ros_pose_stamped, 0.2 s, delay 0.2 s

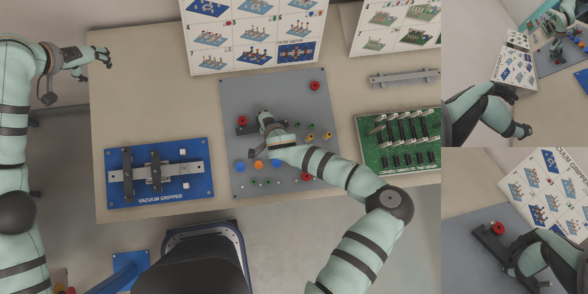R 527 -287 12, 0 0 -100, 100 1 0, 19, tips 12 22 104, 20 54 105, 6 54 105. L 661 122 296, 0 0 -100, -49 87 0, 50, tips 13 -8 105, 20 -71 106, 5 -71 106. Base. Camera 308 -125 1042, 17 -2 -99, -15 -99 0
right_pose: {position: {x: 0.5273, y: -0.2871, z: 0.0121}, orientation: {x: -0.702, y: -0.712, z: -0.002, w: 0.001}}
right_gripper: {position: 0.0188}
right_thumb: {thumb_x: 0.0125, thumb_y: 0.0223, thumb_z: 0.1044}
right_index: {index_x: 0.0204, index_y: 0.0535, index_z: 0.1054}
right_middle: {middle_x: 0.0057, middle_y: 0.0538, middle_z: 0.1051}
left_pose: {position: {x: 0.6614, y: 0.1223, z: 0.2960}, orientation: {x: -0.253, y: 0.968, z: 0.000, w: 0.002}}
left_gripper: {position: 0.0500}
left_thumb: {thumb_x: 0.0126, thumb_y: -0.0081, thumb_z: 0.1046}
left_index: {index_x: 0.0203, index_y: -0.0706, index_z: 0.1055}
left_middle: {middle_x: 0.0054, middle_y: -0.0707, middle_z: 0.1056}
base: {forward: 0.0000, left: 0.0000, turn_left: 0.000}

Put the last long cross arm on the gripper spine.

right_pose: {position: {x: 0.5260, y: -0.2837, z: 0.0396}, orientation: {x: -0.695, y: -0.719, z: 0.001, w: 0.000}}
right_gripper: {position: 0.0039}
right_thumb: {thumb_x: 0.0144, thumb_y: 0.0422, thumb_z: 0.0981}
right_index: {index_x: 0.0190, index_y: 0.0435, index_z: 0.1025}
right_middle: {middle_x: 0.0053, middle_y: 0.0448, middle_z: 0.1019}
left_pose: {position: {x: 0.6622, y: 0.1219, z: 0.2957}, orientation: {x: -0.253, y: 0.968, z: 0.000, w: 0.002}}
left_thumb: {thumb_x: 0.0127, thumb_y: -0.0078, thumb_z: 0.1046}
left_index: {index_x: 0.0203, index_y: -0.0712, index_z: 0.1055}
left_middle: {middle_x: 0.0054, middle_y: -0.0712, middle_z: 0.1057}
